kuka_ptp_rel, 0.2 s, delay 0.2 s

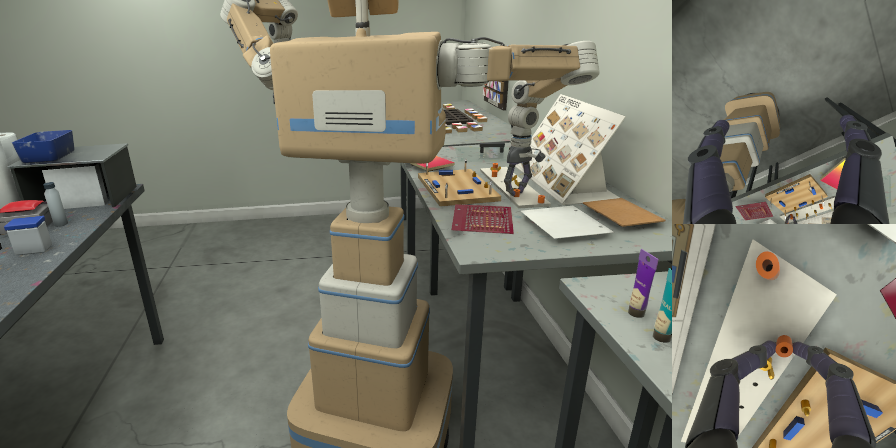R joints 88 63 -117 109 -63 -10 -6, 308 -407 851, 0 0 -100, -76 65 0, 17, tips 0 -16 146, 0 17 147. L joints 143 42 -143 90 -79 36 -63, 392 428 1130, 0 0 -100, 99 -12 0, 126, tips 0 75 146, 0 -74 147. Torso joints 557. Base. Camera -1276 -420 1412, 85 35 -40, 35 -93 -6

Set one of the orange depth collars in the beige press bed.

R: PTP_REL {A1 0.53, A2 0.21, A3 0.17, A4 0.47, A5 -0.62, A6 0.20, A7 0.30}
R: GRIP(0.0)
R: SET_thumb({thumb_x 0.0, thumb_y 2.7, thumb_z -1.2})
R: SET_index({index_x 0.0, index_y -3.0, index_z -1.6})
